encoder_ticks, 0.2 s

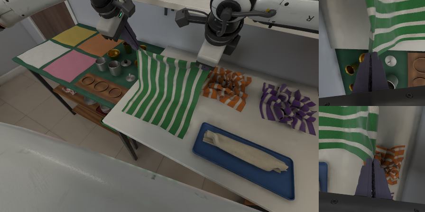R joints 103 15 -94 95 -106 85 1, 543 -12 1039, 48 -2 -88, 87 -17 47, 3. L joints 91 56 -79 100 78 -77 -54, 585 266 1038, 46 -11 -88, -87 12 -47, 2. Torso joints 376. Base. Head 18 55. Camera 139 22 1334, 55 18 -82, 31 -95 0
3221,2213,984,3125,847,3013,2059,3,3079,2680,1149,3181,2933,1172,1435,2,376,0,0,2048,2254,2673

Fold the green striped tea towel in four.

3221,2213,983,3126,846,3013,2059,0,3078,2679,1149,3179,2933,1173,1433,0,376,0,0,2048,2253,2673
